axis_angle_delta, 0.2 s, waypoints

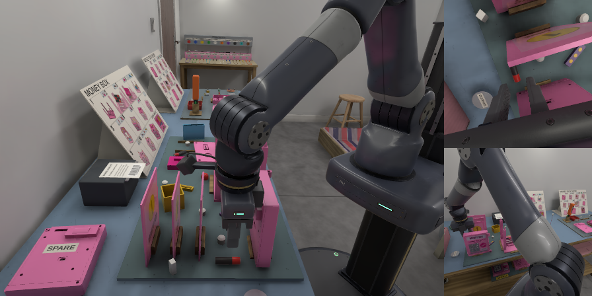R 570 5 88, -6 -9 -99, -49 -86 11, 28. Base. Camera 797 305 443, -49 -75 -44, -84 53 4

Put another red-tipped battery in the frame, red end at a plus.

position: 0.0 0.1 -1.4; rotation: -0.06 0.14 -0.99 0.5
base: 0.0 0.0 0.0
